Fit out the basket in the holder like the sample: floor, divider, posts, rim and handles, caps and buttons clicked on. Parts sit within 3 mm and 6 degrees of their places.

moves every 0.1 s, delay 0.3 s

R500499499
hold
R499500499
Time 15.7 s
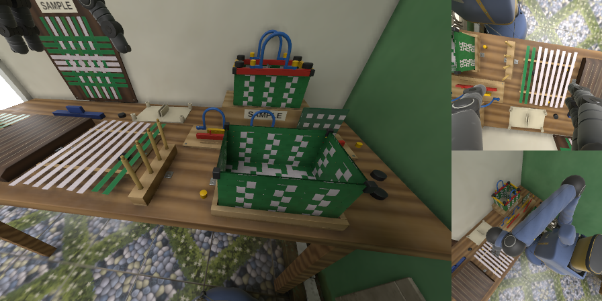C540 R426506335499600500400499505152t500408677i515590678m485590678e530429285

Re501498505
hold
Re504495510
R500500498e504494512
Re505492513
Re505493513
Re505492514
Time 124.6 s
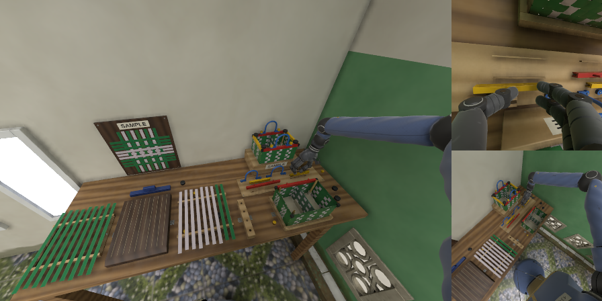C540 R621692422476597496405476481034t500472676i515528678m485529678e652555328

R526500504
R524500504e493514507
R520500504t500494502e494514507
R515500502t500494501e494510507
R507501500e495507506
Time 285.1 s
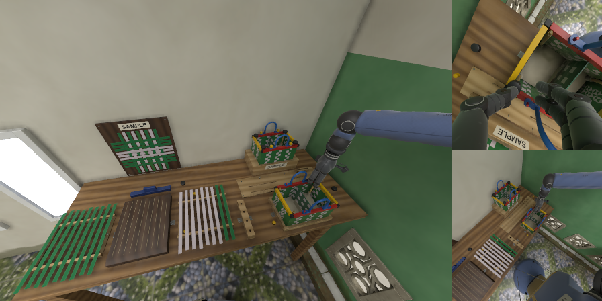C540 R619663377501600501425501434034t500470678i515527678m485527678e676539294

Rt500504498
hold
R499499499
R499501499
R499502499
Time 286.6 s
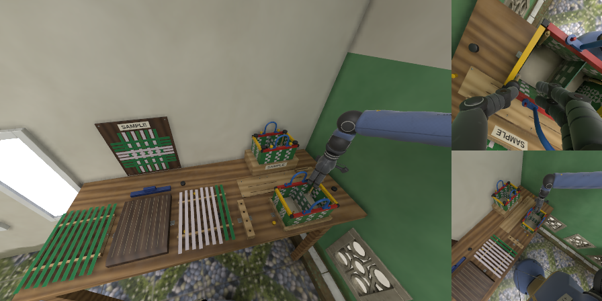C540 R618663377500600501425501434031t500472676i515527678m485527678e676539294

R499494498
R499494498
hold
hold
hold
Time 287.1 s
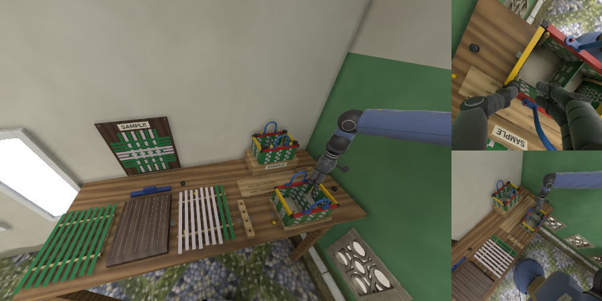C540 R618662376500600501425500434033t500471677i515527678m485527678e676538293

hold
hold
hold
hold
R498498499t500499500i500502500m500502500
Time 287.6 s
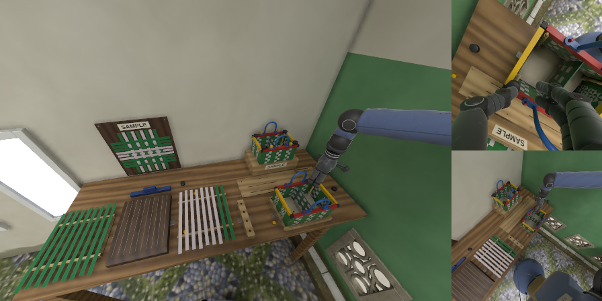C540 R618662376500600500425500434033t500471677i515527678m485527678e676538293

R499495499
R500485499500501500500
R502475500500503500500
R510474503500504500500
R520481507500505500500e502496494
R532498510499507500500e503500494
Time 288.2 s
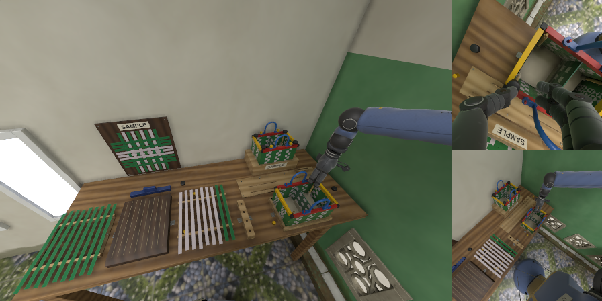C540 R618659376500600500424500435035t500471677i515528678m485528678e676538293

R540514513500509500500e503508496
R544527513500511499500e503513498
R543531513500512499500
R541532513500512499500
R541533513501512499500
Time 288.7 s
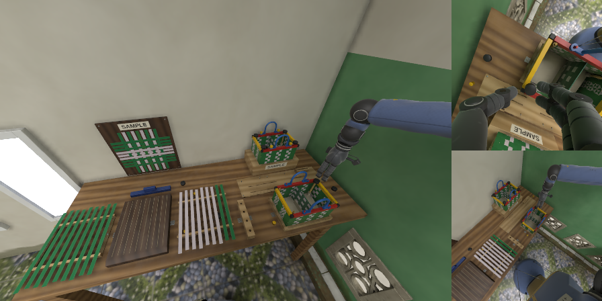C540 R631655381499600500418499443035t500471677i515528678m485529678e678537289

R542534512501512499500
R542534512501512499500e497516509
R539533512501511499500e495515512
R536532512501510499500e493517515
R528530509501508499500e494517513
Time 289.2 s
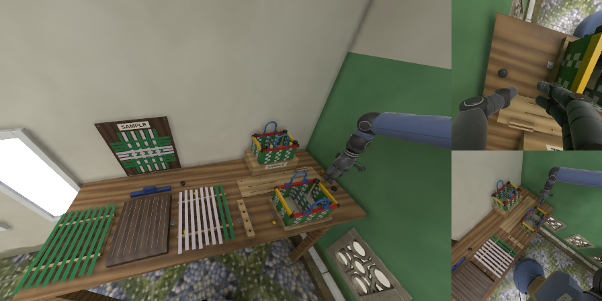C540 R656675388499600499407499464035t500471677i515528678m485529678e677546292

R520527506501506499500e495515512
R511521503501504499500
R505516501501503499500
R501509499
hold
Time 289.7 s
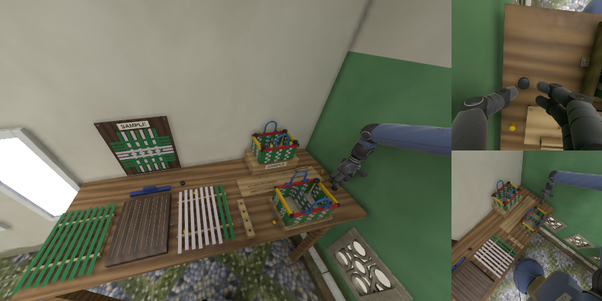C540 R672691393499600499402499479035t500470677i515528678m485529678e674552298

hold
hold
hold
hold
hold
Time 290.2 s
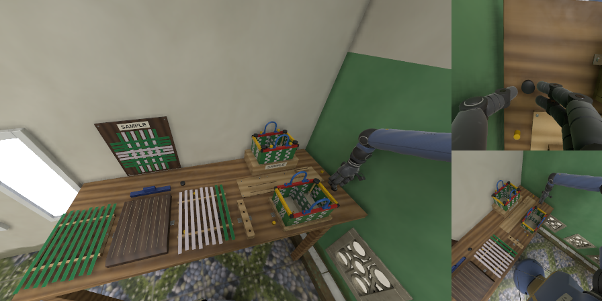C540 R673695393500600500402500481035t500470677i515528678m485529678e674554298

R498497500
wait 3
R499499498
R499501498
R500502498
R500502499
R499503499
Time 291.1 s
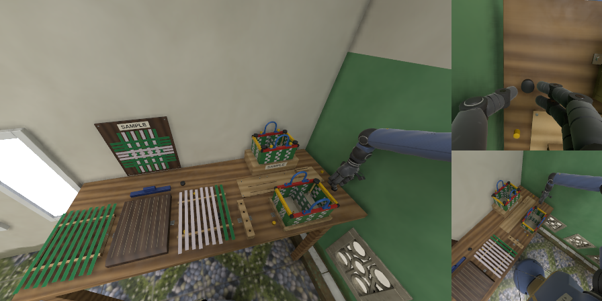C540 R672695393500600500402500481035t500470677i515528678m485529678e674554298

R498503499
R499504498
R499503499
R499503499501500501500
R499503499
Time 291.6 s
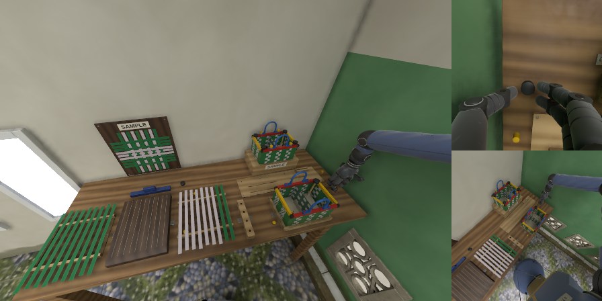C540 R672697393500600500402500480035t500470677i515528678m485529678e674555299

R500504499e499511503
R499504499e499514502
R499504498e499512503
R499503499
hold
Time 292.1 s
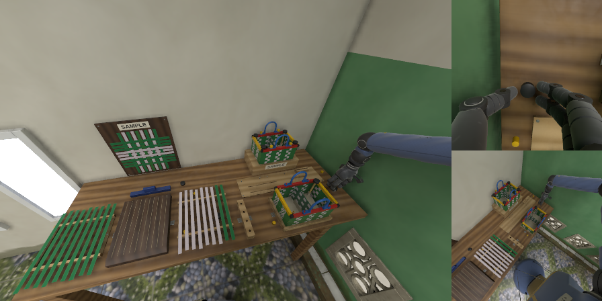C540 R673700394499600500402499480035t500470677i515528678m485529678e674557299

R498500499
R498500499
R499498499
hold
hold
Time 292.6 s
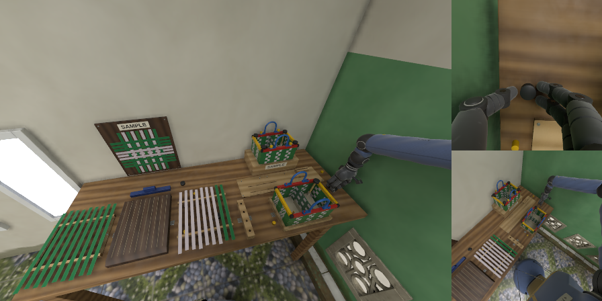C540 R673702393499600500402499481035t500470677i515528678m485529678e674560299

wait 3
Rt500502500i500498500m500498500
Rt500506500i500495500m500494500
hold
Rt500506500i500495500m500494500
Rt500506500i500495500m500494500
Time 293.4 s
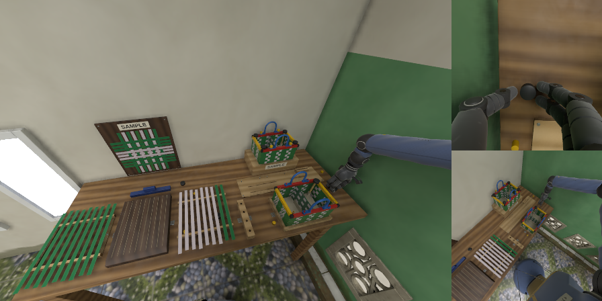C540 R673702393499600500402499481032t500472677i515527678m485527678e674560299

Rt500501500i500495500m500499500
Rt500503499i500499499m500498499
Rt500507497i500496498m500495498
R499498499t500512496i500493498m500491497
Rt500513495i500491497m500490497
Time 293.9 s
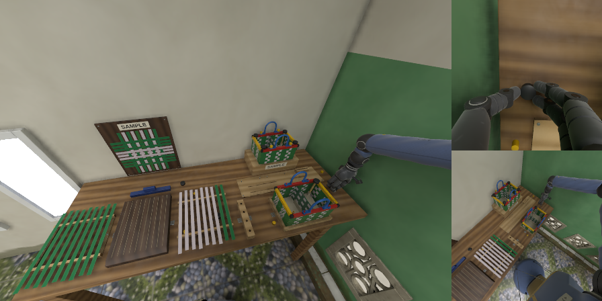C540 R673702393499600500402499480024t500476677i515522679m485523679e674560299

hold
Ri500491497m500489497
hold
R499495499
R499490499
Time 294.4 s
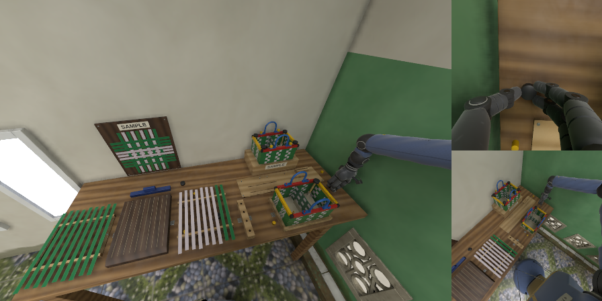C540 R673702393499600500402499480021t500478676i515522678m485522678e674560298

R499486499
R499484499
R499488499
hold
hold
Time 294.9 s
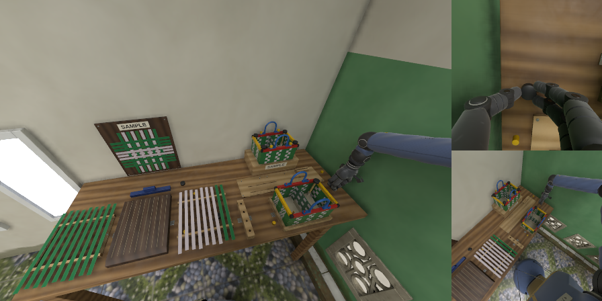C540 R672697393499600500402499480021t500478676i515522678m485522679e675558297

hold
hold
R500497498
hold
hold
hold
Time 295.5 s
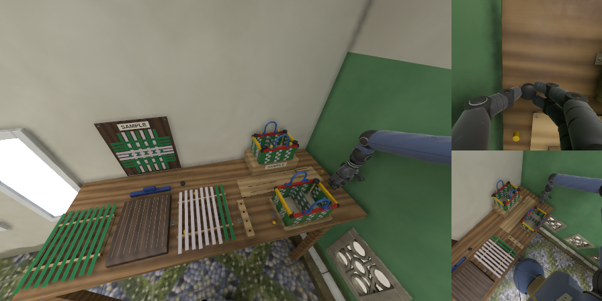C540 R672696393499600500402499480021t500478676i515522678m485522679e675558297

R498486498
R495473497
R489459493
R481454488e506483487
R472453484e505483488
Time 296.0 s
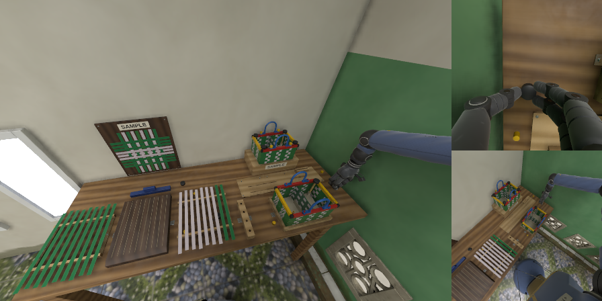C540 R673695393499600500402499480021t500478676i515522678m485522679e675557296

R465458481
R460463478499500500500
R457470474
R454473473499495500500
R453476472499490500500e503493492
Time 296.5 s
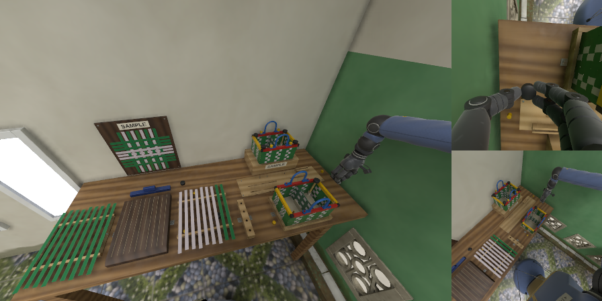C540 R660671386500600501402500481021t500478676i515522678m485522679e681547285

R452477473499486500500e500492498
R451478473499484501500e500493498
R451479472499483501500e499494500
R452479471499483501500e499493500
R452478472499482501500
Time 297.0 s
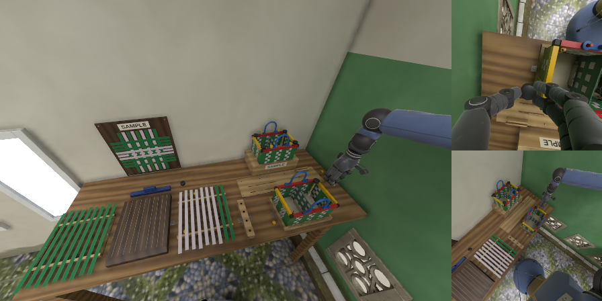C540 R639660374501600501405501469021t500478676i515522678m485522679e682545280

R452479472499481500500
R452479473499480500500
R451481472499480500500e493489513
R449485471498481501500e489477517
R449489471498481501500e485466520
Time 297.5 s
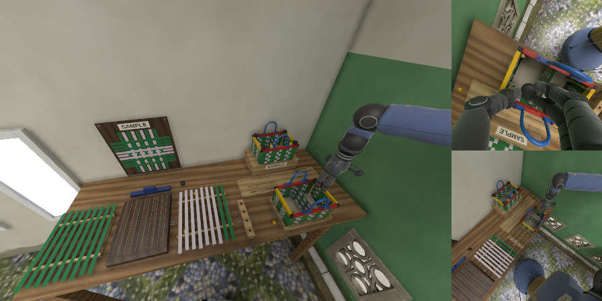C540 R615649361501600502419501441021t500478676i515522678m485522679e682540281

R451496472499482500500e483471523
R454506473499483500500e484488526
R461520477499484501500e486503526
R470530482499486501500
R482534488500489501500
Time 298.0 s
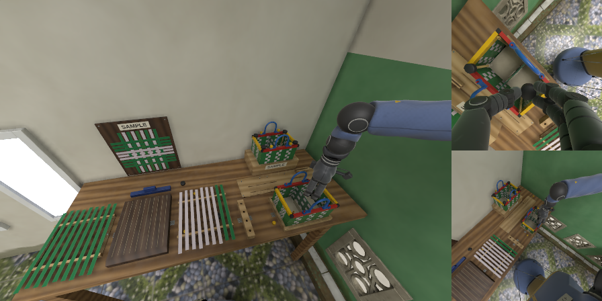C540 R588643346501600501446502416021t500478676i515522678m485522679e673526295

R490532493500491501500
R495525496500494501500
R497517498500496501500e503519500
R498509498
hold
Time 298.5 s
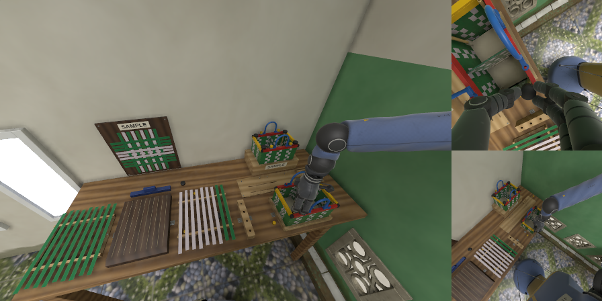C540 R577659339501600501466501406021t500478676i515522678m485522679e668534305

hold
Rt500511497m500489496
hold
R501499499
R502500499
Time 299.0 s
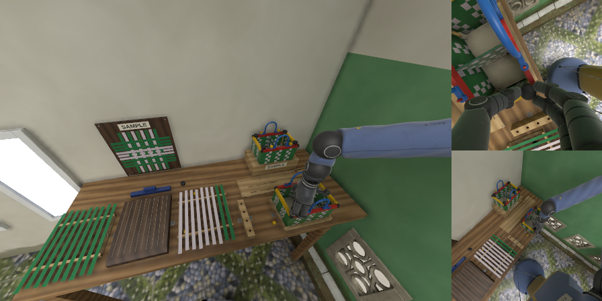C540 R576663339500600501468500405021t500478676i515522678m485522679e669537305

R501501499
R499501499
R498501499
R498502499
R499502499
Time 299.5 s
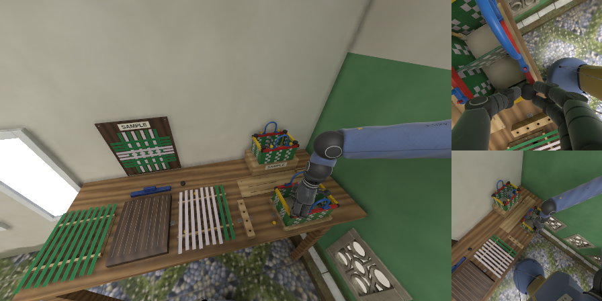C540 R577664339500600501468501405021t500478677i515522678m485521678e670537305

R499502498
R499498499
R499498499
hold
hold
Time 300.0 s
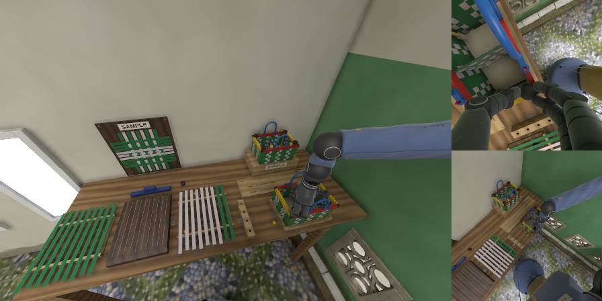C540 R577665339500600501468501405021t500478677i515521678m485521678e670538305

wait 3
R499500498
R499502499
R499503499
R499498499
hold
